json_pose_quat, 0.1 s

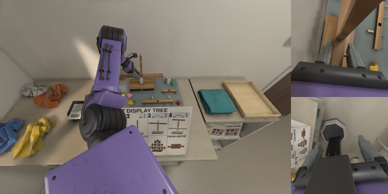R 385 -177 391, 0 0 -100, 0 -100 0, 94. L 404 666 129, 50 -30 -81, -50 -87 1, 39. Base. Head 57 52. Camera 91 64 709, 34 52 -78, 84 -54 0
{"right": {"position": [0.385, -0.177, 0.391], "rotation": [0.000, 1.000, 0.001, 0.000], "gripper": 0.094}, "left": {"position": [0.404, 0.666, 0.129], "rotation": [0.083, 0.920, -0.244, 0.295], "gripper": 0.039}, "base": [0.000, 0.000, 0.000], "head": [1.001, 0.899]}

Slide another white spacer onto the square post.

{"left": {"position": [0.392, 0.669, 0.148], "rotation": [0.076, 0.915, -0.277, 0.284]}}
